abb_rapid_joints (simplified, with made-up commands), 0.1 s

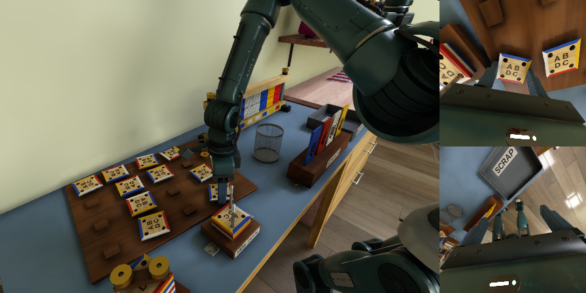R joints 113 35 -86 104 -67 102 -108, 400 -116 302, 0 0 -100, 0 -100 0, 110. L joints 124 15 130 126 -96 -33 -46, 223 471 28, 0 0 -100, 98 -18 0, 58. Torso joints 409. Base. Camera -196 607 439, 81 -25 -53, -29 -96 2
T_ROB_R: MoveAbsJ [113.5,34.6,-85.7,103.7,-66.7,102.0,-107.6], v10, fine, tool0;
T_ROB_R: g_MoveTo 110.0;
T_ROB_L: MoveAbsJ [124.0,14.9,129.8,126.2,-95.8,-33.3,-46.1], v10, fine, tool0;
T_ROB_L: g_MoveTo 58.4;
Set_torso [408.7];
Set_base [0.0,0.0,0.0];

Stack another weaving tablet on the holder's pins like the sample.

T_ROB_R: MoveAbsJ [113.5,34.7,-85.7,103.7,-66.6,102.0,-107.6], v10, fine, tool0;
T_ROB_L: MoveAbsJ [124.7,13.8,128.7,126.7,-97.2,-34.1,-44.9], v50, fine, tool0;
T_ROB_L: g_MoveTo 53.1;
Set_base [0.0,0.1,0.0];
